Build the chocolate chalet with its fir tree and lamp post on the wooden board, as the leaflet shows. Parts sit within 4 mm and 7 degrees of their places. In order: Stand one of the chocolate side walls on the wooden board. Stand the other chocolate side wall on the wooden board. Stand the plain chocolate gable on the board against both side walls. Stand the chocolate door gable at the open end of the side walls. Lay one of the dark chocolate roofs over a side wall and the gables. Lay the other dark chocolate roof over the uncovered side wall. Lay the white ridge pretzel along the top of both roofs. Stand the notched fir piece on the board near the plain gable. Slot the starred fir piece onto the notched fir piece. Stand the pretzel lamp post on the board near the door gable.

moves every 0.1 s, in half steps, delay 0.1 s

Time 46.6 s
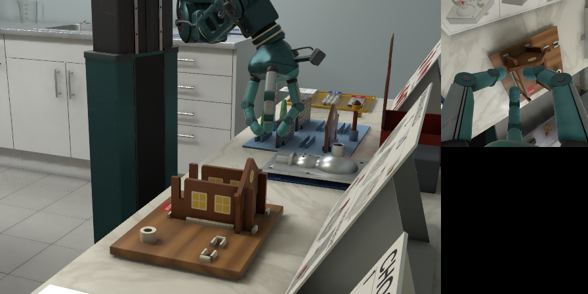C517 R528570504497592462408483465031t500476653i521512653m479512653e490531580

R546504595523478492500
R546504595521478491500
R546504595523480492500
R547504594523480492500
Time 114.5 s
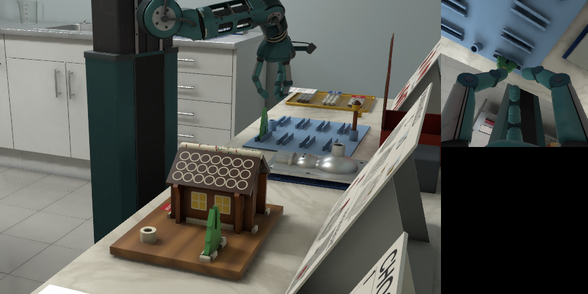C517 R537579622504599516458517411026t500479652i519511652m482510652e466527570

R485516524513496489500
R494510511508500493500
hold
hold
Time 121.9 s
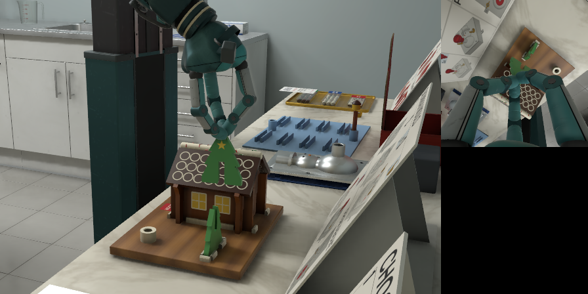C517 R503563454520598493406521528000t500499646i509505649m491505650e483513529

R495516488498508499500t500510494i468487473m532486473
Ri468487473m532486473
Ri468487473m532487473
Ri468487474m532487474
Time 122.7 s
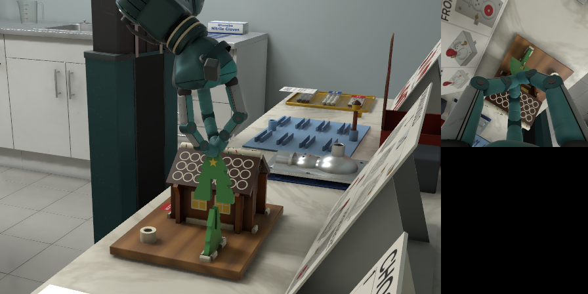C517 R502566452520598491408522533000t500499646i509505650m491505650e483512528

R498520499t500507495i470488475m530488475
R499518497i470488476m530488476
R501520498i470488476m530488476
R500524500i469488475m531488475
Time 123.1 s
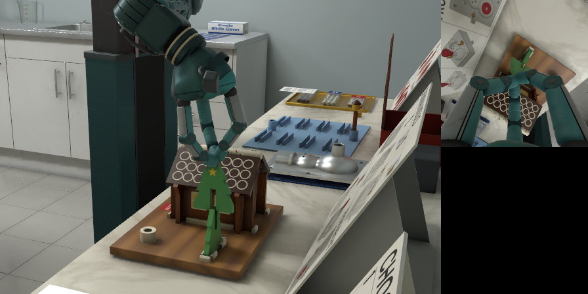C517 R502571452521597492408523532000t500499646i509505650m491505650e482511527

R500530500t500508495i469488474m531487474
R500532500i468487474m532487474
R500532500i468487473m532487473
R499532502i468487473m532487473
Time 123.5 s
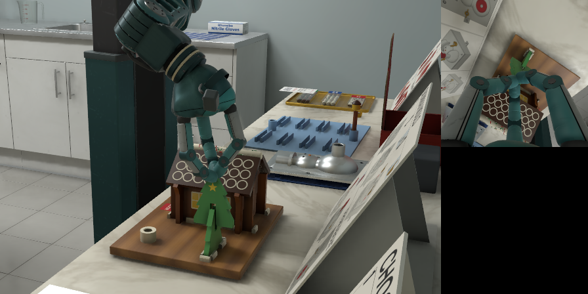C517 R502577452521597492408523532000t500499646i509505650m491505650e482510526

R499532502i468488474m532487473
R500532500i468488473m532487473
R500532500i468488473m532487473
R500530500i468488473m532487473
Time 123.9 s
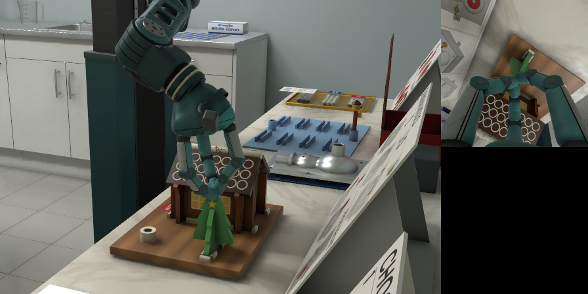C517 R502584452521597492408523532000t500499646i509505649m491505650e482508523

R500520500i468488473m532487473
R500508500i468488474m532487473
Rt500507496i468488474m532487473
Ri468488474m532487473
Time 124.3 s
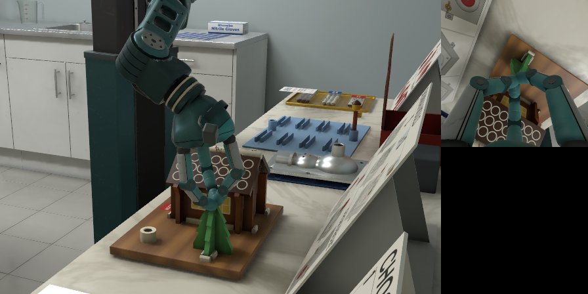C517 R502587452521597492408523532000t500498646i509505649m491505650e481506521

Ri468488474m532488473
Rt500504498i482493489m518493489
Rt500500499i499500500m501500500
Rt500499500i501500500m499500500
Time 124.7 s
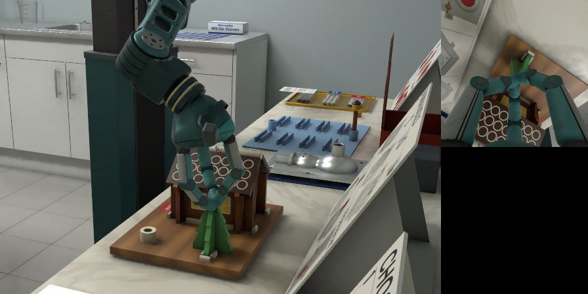C517 R502587452521597492408523532000t500498647i510506650m491505650e481506521

R500502500502500501500t500498500i501501500m499501500
Rt500498500i501501499m499501499
Rt500497500i502501500m498501500
Ri502501500m498501500
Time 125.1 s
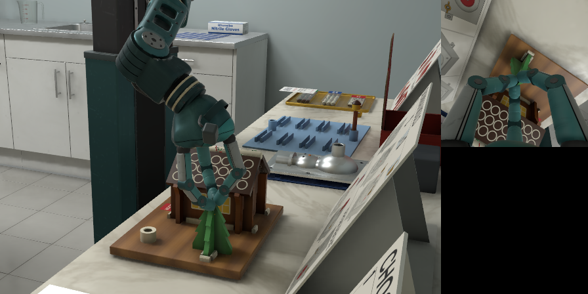C517 R502587451521598493408522533004t500495647i512507649m489506650e481505520

R501502503i503502500m498501500
R499492502t500491502i507504501m493504501
R496472503498500499500t500488504i507504502m490506503
R499456506497494501500t500488504i504503502m493504502
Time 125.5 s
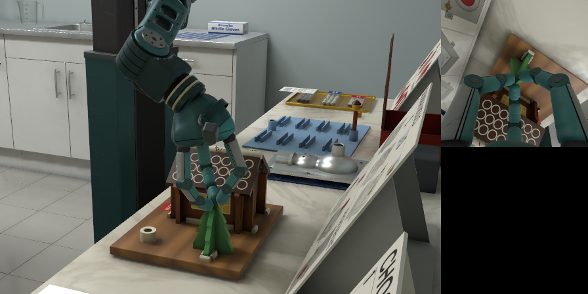C517 R501584452521597492408522532018t500487649i517510650m483510651e481508523

R505456516496486503500t500492503i502501502m498501502
R514458528493476505500t500490502i505503501m495503501
R525464543492468507500t500491501i506504501m494503501
R533468557491466509500
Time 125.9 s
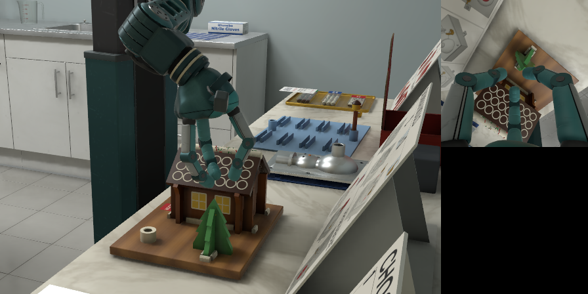C517 R504576457519598490403520516035t500474652i523513652m477513652e484514531

R540472565493464510500t500497500
R545476572493464510500
R548478576492464507500
R551484582492464507500
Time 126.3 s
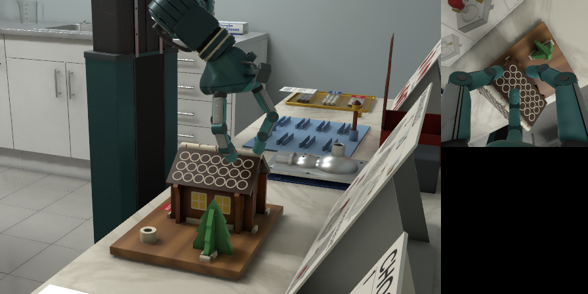C517 R513570472515598488402513489041t500471652i525514653m475515653e489522543

R554488586492464507500
R555492591491462509500
R554496593491464509500
R556500594492464507500
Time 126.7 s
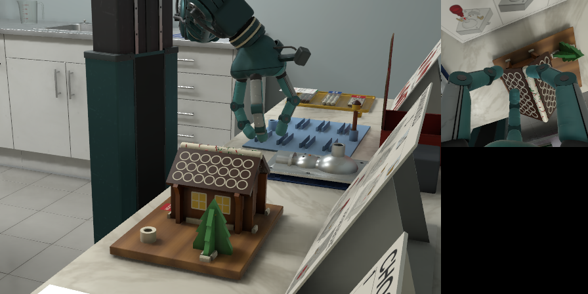C517 R525568491512598484408505462041t500471652i525515653m475515653e493527557

R555502596493464508500
R553502595492464507500
R553504595492464507500
R552504597493466505500
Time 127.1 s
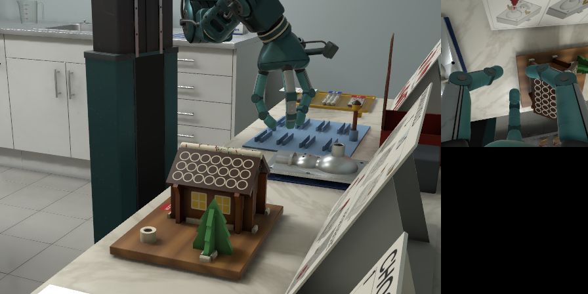C517 R537569511510598481421496439041t500471652i525515653m475515653e493530570

R551504598493466505500
R550506597493464505500
R549506599492464507500
R547506598490464506500
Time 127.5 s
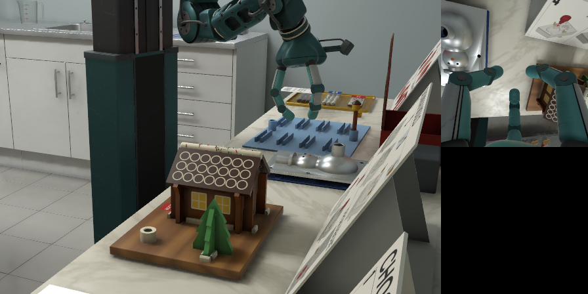C517 R548570532511597477439488421041t500471652i525515653m475515653e490531579

R547506598491464504500
R546508600493464505500
R546506600493464505500
R544506599491464504500
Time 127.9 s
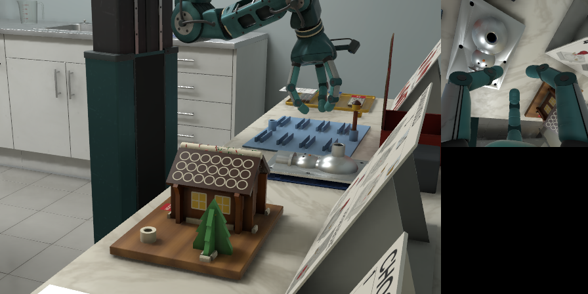C517 R558571553513595473463479409041t500471652i525515653m475515653e488531581

R543508601492464502500
R543508601492464502500
R542508602491464504500
R542508602491464504500
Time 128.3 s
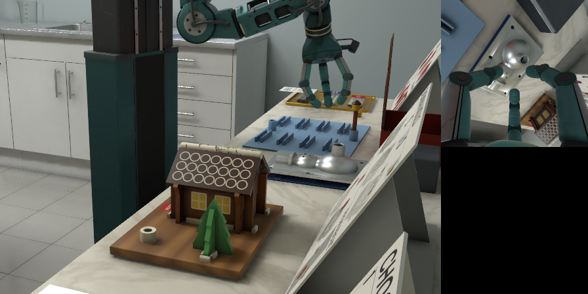C517 R568573575517593469489471405041t500471652i525515653m475515653e492530580

R541508602491464504500
R539508601491464504500
R538508602491464504500
R534508600491464504500
